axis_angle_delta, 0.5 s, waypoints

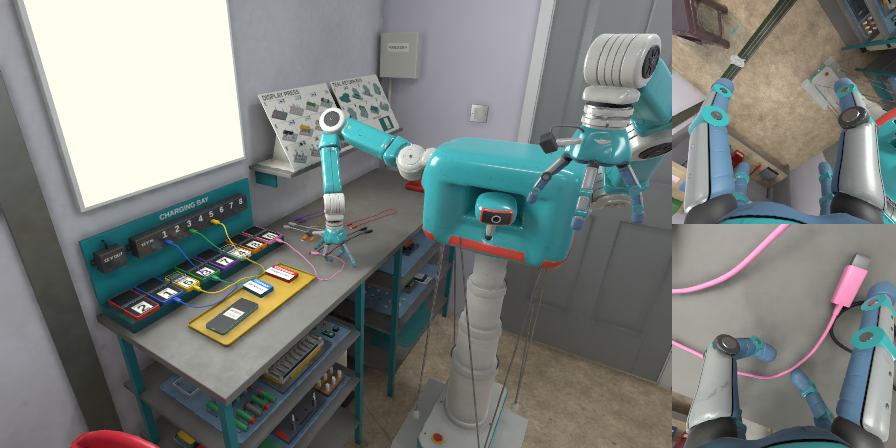R 192 -487 10, 0 0 -100, -99 15 0, 25, tips 0 -20 111, 96 0 109, 0 19 111, -92 0 112. L 538 218 488, 0 -1 -100, 0 -100 1, 126, tips 0 73 123, 73 0 123, 0 -73 123, -73 0 123. Base. Camera 1248 224 741, -75 -50 -42, -55 84 -2

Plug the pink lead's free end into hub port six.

right position: 0.0 -0.4 1.4; rotation: 0.01 0.06 1.00 1.0; gripper: 2.4; thumb: 0.0 0.0 0.0; index: 0.1 0.0 -0.1; middle: 0.0 0.0 0.0; ring: -0.3 0.0 -0.3
left position: 0.0 0.0 0.0; middle: 0.0 0.0 0.0
base: 0.0 0.0 0.0
